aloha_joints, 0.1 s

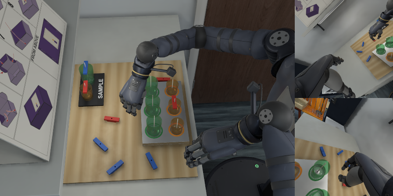R joints 60 40 -45 97 77 -77 -13, 574 -147 138, 1 3 -100, 56 83 3, 7, tips 15 31 125, 15 62 126, 7 44 75, -10 40 66, -21 39 59. L joints 116 49 -70 129 -87 100 -104, 395 143 344, 0 0 -100, -100 9 0, 96, tips 15 12 123, 21 -106 124, 4 -106 125, -13 -107 122, -28 -104 102. Torso joints 687. Camera 595 517 1140, -5 -58 -81, -100 10 0
[2.030, 0.848, -1.229, 2.249, -1.527, 1.752, -1.823, 1.00, 0.015, 0.012, 0.123, 0.021, -0.106, 0.124, 0.004, -0.106, 0.125, -0.013, -0.107, 0.122, -0.028, -0.104, 0.102, 1.041, 0.697, -0.789, 1.685, 1.342, -1.344, -0.220, 0.07, 0.015, 0.031, 0.125, 0.015, 0.062, 0.126, 0.007, 0.044, 0.075, -0.010, 0.040, 0.066, -0.021, 0.039, 0.059, 0.687]

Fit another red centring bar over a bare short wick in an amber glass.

[2.030, 0.849, -1.229, 2.249, -1.526, 1.752, -1.823, 1.00, 0.015, 0.012, 0.123, 0.021, -0.106, 0.124, 0.004, -0.106, 0.125, -0.013, -0.107, 0.122, -0.028, -0.104, 0.102, 1.062, 0.627, -0.804, 1.422, 1.420, -1.345, -0.549, 0.07, 0.015, 0.031, 0.125, 0.015, 0.062, 0.126, 0.007, 0.044, 0.075, -0.010, 0.040, 0.066, -0.022, 0.039, 0.059, 0.687]
